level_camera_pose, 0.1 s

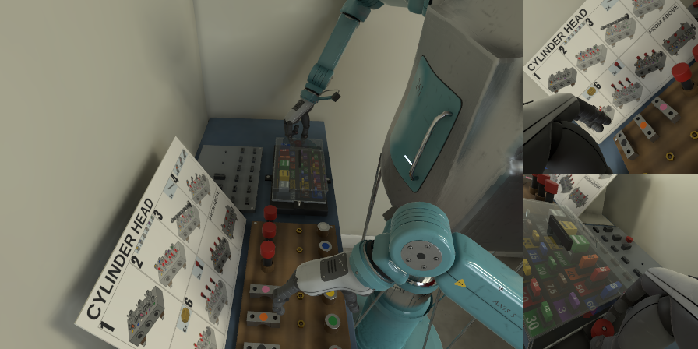R 119 613 902, 10 97 -22, -91 0 -40, 8, tips 16 30 124, 15 63 125, 7 44 70. L 89 501 266, 3 100 0, 100 -3 -8, 96, tips 15 12 123, 21 -106 124, 4 -106 125. Base. Camera 647, 0 64 77, 100 0 0
R530653475510597478409500460008t500500500i500500500m500500500 L522625317503600500600497492096t500500500i500500500m500500500 B500500500

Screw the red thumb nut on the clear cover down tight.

R530653475509597477407500463000t502522492i504476491m500500498 L522625316
